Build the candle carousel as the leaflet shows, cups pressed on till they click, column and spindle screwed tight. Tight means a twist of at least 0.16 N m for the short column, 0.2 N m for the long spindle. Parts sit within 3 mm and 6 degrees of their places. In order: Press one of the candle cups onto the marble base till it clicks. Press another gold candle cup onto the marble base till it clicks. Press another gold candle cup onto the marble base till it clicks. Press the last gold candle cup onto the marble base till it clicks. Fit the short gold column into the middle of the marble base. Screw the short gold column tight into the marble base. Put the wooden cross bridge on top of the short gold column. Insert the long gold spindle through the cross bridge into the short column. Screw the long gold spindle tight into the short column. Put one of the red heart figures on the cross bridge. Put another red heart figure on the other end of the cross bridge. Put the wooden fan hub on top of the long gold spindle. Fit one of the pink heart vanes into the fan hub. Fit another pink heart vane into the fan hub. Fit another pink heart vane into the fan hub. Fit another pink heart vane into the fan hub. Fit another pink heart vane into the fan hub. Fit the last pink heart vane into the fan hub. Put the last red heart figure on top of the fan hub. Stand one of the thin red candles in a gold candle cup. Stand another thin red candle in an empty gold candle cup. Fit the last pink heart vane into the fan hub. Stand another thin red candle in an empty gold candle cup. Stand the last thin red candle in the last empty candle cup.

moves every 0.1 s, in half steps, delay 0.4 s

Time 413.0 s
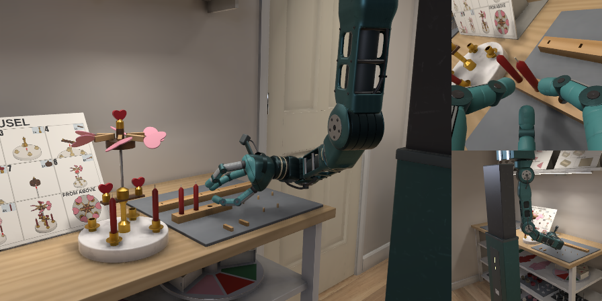C511 R494572490409540499534579551029t500477652i520512652m480511652e566526445

R458512500
R452514500
R460512501
R476506501
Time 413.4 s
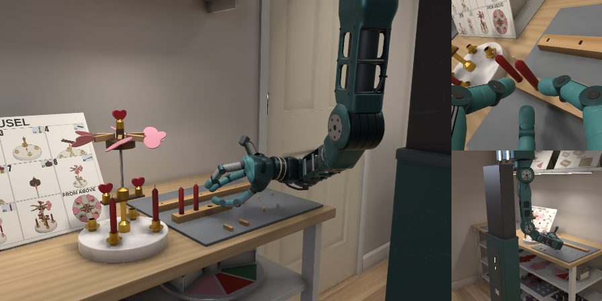C511 R494572489409541500535579550029t500477652i520512652m480511652e566526445

hold
hold
hold
hold
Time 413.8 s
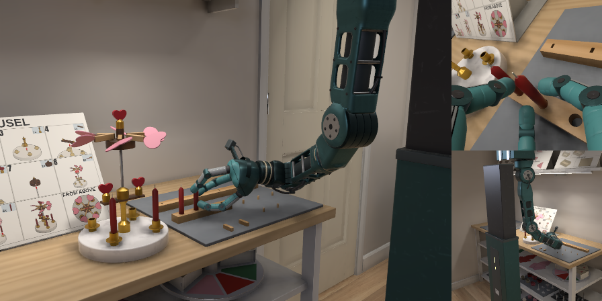C511 R484575489409541500535579550029t500477652i520512652m480511652e564526449

Rt500503500i499499500m502499500
Rt500505500i497498500m504498500
Rt500505500
Rt500505500i497498500m504498500
Rt500505500i496498500m504498500
